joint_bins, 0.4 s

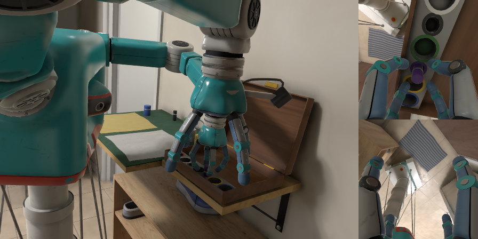R joints 122 91 -107 126 -65 82 26, 342 -332 240, -1 -1 -100, -90 -43 1, 126, tips 0 -73 123, 72 0 123, 0 72 123, -72 0 123. L joints 89 25 -86 87 -87 77 165, 432 21 53, -3 0 -100, 7 100 0, 44, tips 0 28 123, 28 0 123, 0 -29 123, -28 0 123. Torso joints 483. Base. Camera 226 -760 427, 14 95 -29, 99 -12 8

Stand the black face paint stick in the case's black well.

128 128 128 128 128 128 128 255 128 128 128 128 128 128 128 128 128 128 128 128 129 128 129 128 129 129 128 89 128 128 128 128 128 128 128 128 128 128 128 128 128 128 128 128
